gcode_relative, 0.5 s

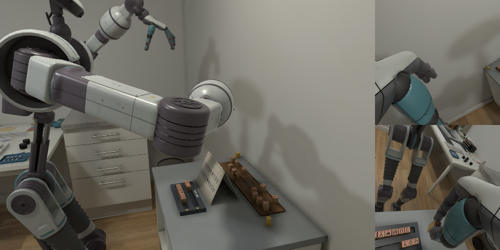R 494 -68 203, -1 3 -100, -81 58 2, 3, tips 21 42 153, 24 76 154, 9 56 79. L 480 462 583, 0 0 -100, -100 0 0, 119, tips 21 14 152, 30 -130 154, 6 -130 154. Base. Camera 278 -1092 619, 20 93 -30, 97 -22 -3

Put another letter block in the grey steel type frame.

T1 G91 G1 X-33.6 Y9.9 Z-99.3 A0.3 B-0.1 C26.2 S0.0
